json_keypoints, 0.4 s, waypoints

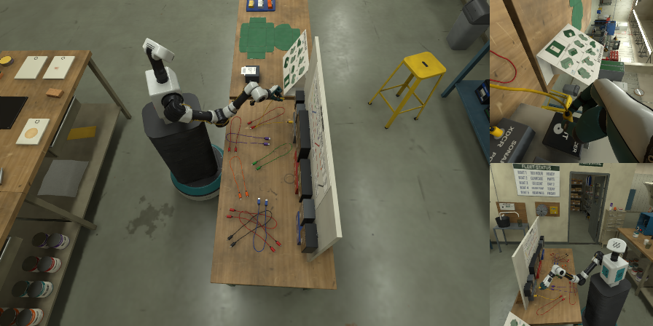R 687 -154 238, 71 -29 -64, 37 93 -1, 3, tips 16 34 124, 16 59 125, 7 45 62, -10 43 56, -22 42 51. Base. Camera 172 -1221 1562, 10 46 -88, 95 -30 -5
{"arm": {"points": [601.8, -119.8, 315.5, 682.5, -165.0, 238.3, 690.9, -144.0, 238.1], "thumb": [16.0, 34.4, 123.7], "index": [15.6, 59.2, 125.3], "middle": [6.6, 44.8, 62.5], "ring": [-9.7, 43.3, 55.6], "little": [-21.8, 41.6, 50.6]}, "base": [0.0, 0.0, 0.000]}

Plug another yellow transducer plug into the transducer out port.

{"arm": {"points": [602.1, -119.3, 316.3, 684.3, -161.6, 239.2, 691.5, -142.9, 239.2], "thumb": [16.8, 48.9, 118.7], "index": [18.6, 42.3, 118.8], "middle": [6.6, 45.8, 61.5], "ring": [-10.3, 43.9, 55.0], "little": [-21.8, 42.6, 50.1]}, "base": [0.1, 0.0, 0.000]}
